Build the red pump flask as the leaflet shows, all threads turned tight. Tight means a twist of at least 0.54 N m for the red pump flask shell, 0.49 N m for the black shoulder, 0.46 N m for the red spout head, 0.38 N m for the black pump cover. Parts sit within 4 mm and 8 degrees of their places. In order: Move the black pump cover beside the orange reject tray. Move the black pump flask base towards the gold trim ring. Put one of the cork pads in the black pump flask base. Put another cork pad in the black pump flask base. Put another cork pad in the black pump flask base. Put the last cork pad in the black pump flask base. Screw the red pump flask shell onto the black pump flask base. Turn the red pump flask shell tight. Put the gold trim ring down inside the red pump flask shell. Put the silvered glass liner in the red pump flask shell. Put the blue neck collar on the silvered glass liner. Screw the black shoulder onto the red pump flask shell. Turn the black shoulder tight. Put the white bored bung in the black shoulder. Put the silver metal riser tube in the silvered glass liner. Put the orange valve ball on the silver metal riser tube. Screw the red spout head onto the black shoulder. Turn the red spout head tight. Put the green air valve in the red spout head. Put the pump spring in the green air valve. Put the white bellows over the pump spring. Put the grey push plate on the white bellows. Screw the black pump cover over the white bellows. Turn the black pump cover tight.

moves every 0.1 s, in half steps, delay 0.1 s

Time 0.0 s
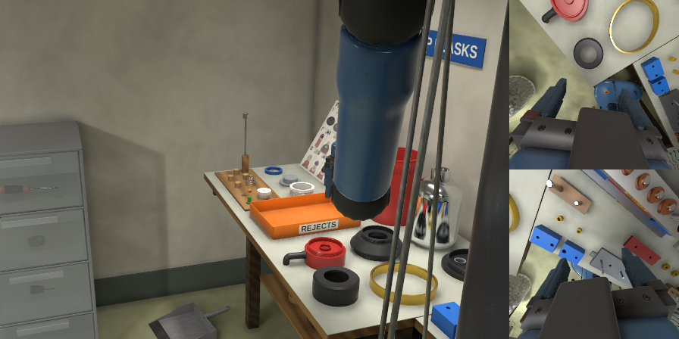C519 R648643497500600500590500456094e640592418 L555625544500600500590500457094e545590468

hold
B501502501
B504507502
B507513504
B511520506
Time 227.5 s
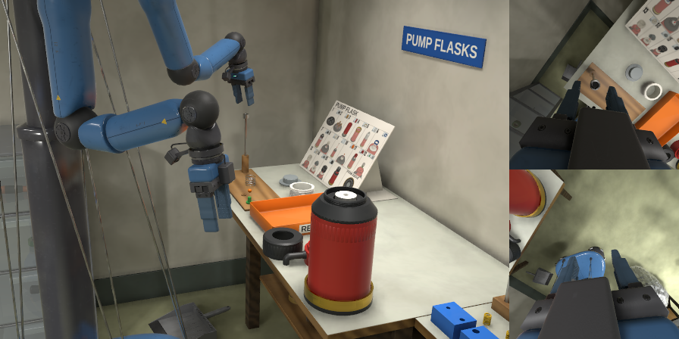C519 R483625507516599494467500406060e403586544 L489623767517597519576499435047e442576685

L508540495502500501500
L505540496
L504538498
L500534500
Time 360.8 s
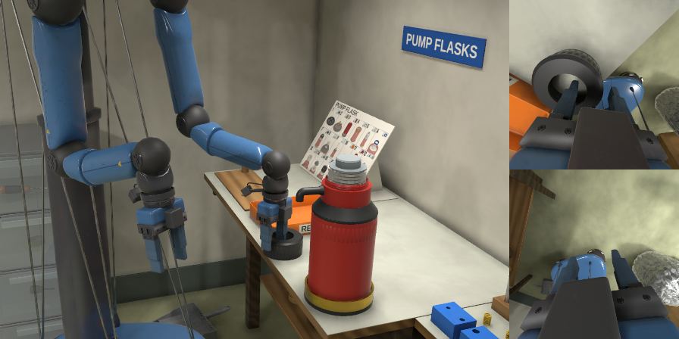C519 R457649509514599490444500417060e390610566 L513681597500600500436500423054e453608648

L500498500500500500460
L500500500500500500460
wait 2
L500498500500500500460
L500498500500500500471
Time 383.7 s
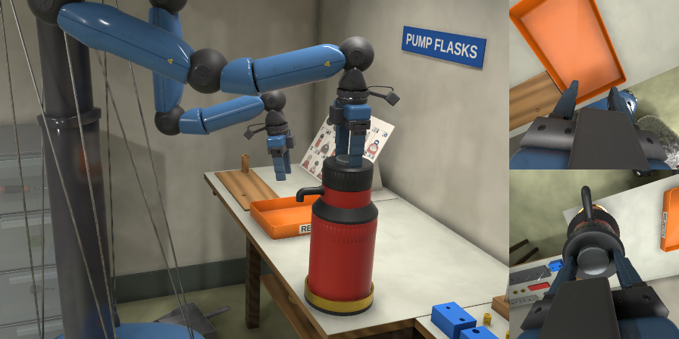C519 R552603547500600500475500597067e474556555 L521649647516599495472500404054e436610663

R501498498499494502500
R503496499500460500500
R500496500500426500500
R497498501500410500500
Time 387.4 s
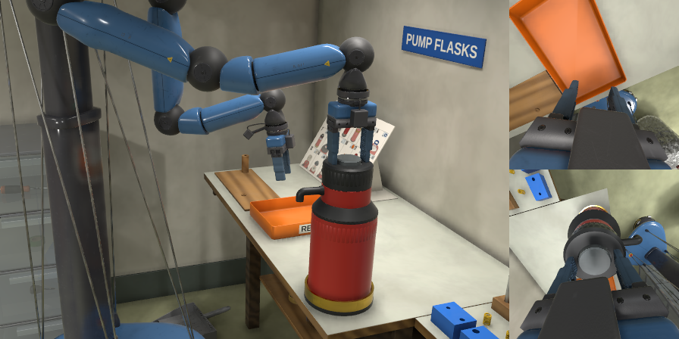C519 R552603546500600500402500480067e474555555 L521649647517598495472500404054e435610662

R500542500500540500500
R502542501499540502500
R502540501499540502500
R500542500500540500500
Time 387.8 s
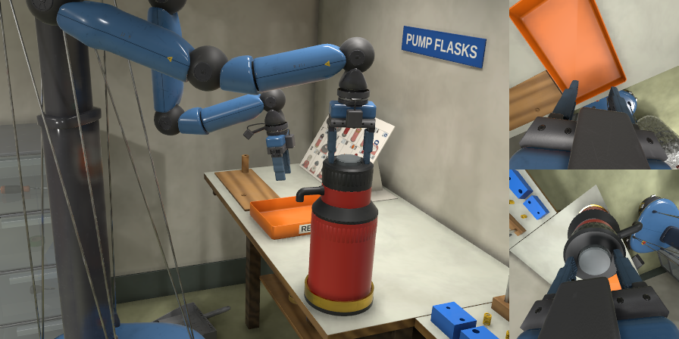C519 R552603546500600499400500509067e474554555 L521649647517598495472500404054e436610662

R500542500500536500500
R502542501499530502500
R502540501499526502500
R500542500500524500500
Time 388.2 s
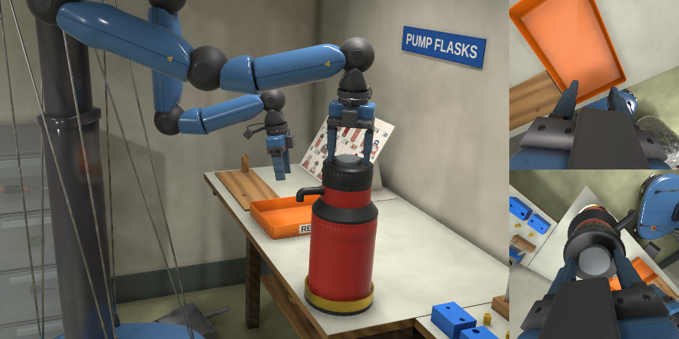C519 R552603546500600499406500533067e474554555 L521649647517598495472500404054e436610662

R500542500500524500500
R502542501499524502500
R502542501499526502500
R502544501500526500500
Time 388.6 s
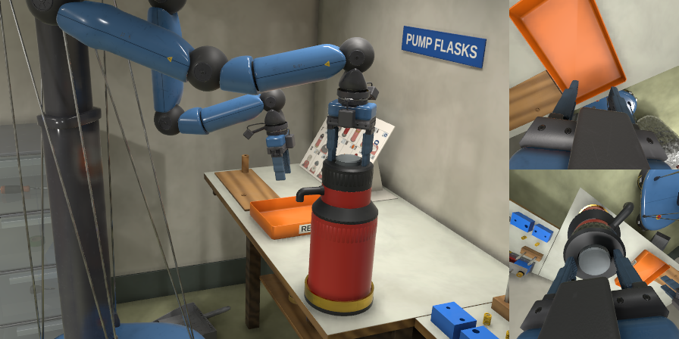C519 R552603546500600500413500550067e474554555 L521649647517598495472500404054e436610663

R502544501499522502500
R502542501499518502500
R502542501500514500500
R502542501500512500500
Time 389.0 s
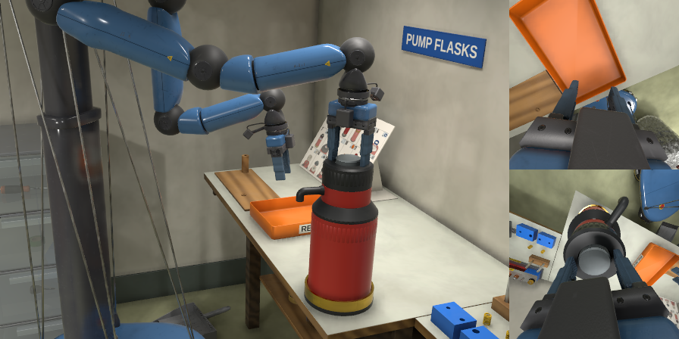C519 R552603546500600500419500559067e474555555 L521649647517598495472500404054e436610662

R502542501499512502500
R502542501499512502500
R502542501500512500500
R502542501499514502500
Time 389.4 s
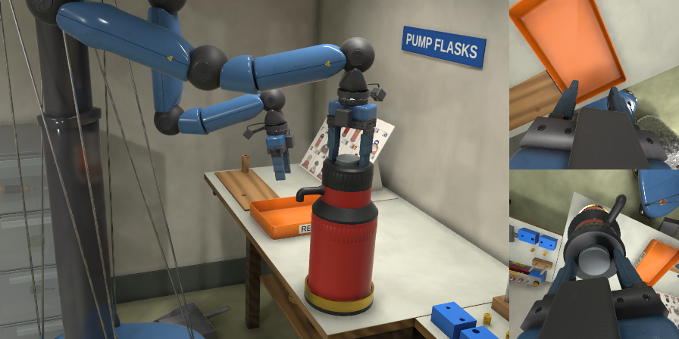C519 R552603546500600500422500562067e474555555 L521649647517598495472500404054e436610662

R503542499499514502500
R502542501500512500500
R502542501500512500500
R503542499499514502500
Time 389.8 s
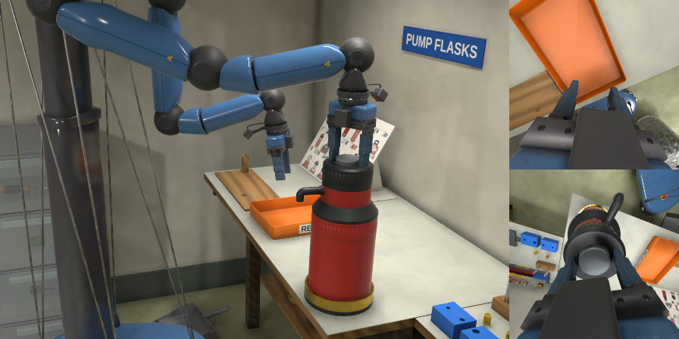C519 R552603546500600500426500567067e474555555 L521649647517598495472500404054e436610663

R502542501499514502500
R502542501499514502500
R503542499499514502500
R502542501500514500500
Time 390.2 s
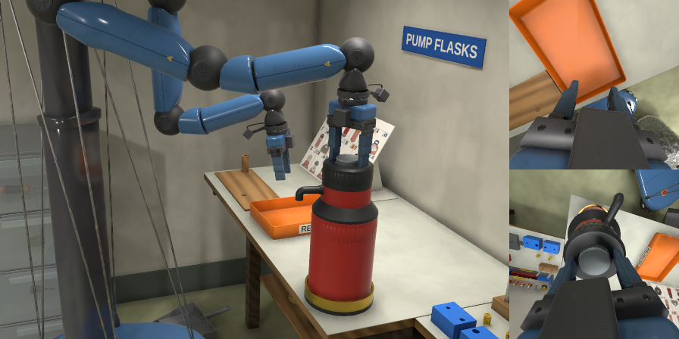C519 R552603546500600500430500571067e474554555 L521649647517598495472500404054e436610663

R502544501500514500500
R503542499499514502500
R508506498500500500500
hold
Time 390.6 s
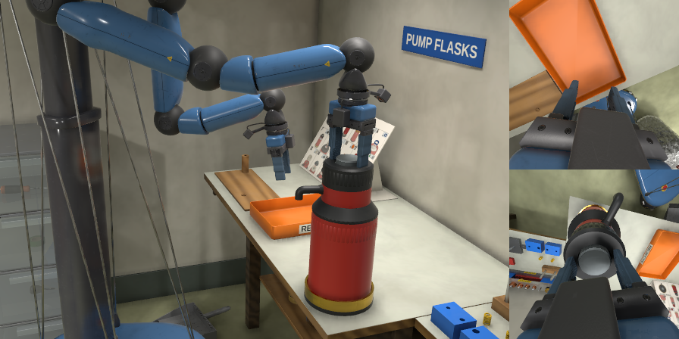C519 R552603546500600500433500574067e474554555 L521649647517598495472500404054e436611663

hold
hold
hold
hold
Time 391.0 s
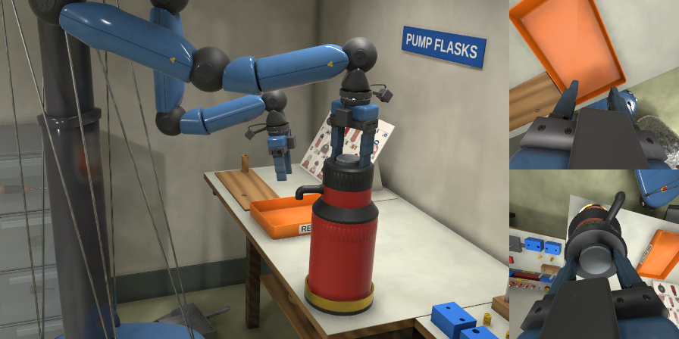C519 R553603546500600500432500573067e474555555 L522649647516599495472500404054e436611663

hold
hold
R500502500500500500500 L500502500500500500539
R500482500
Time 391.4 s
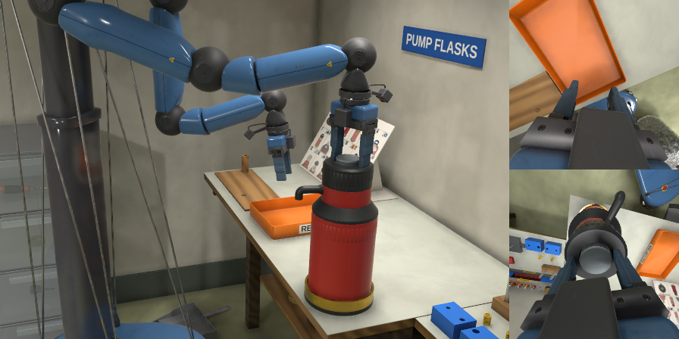C519 R553603546500600500432500573067e474555555 L522649647516599495472500404054e435610663

R501458494500502500504
R503444476502506497500
R503446453504510493511
R496456427509516489500
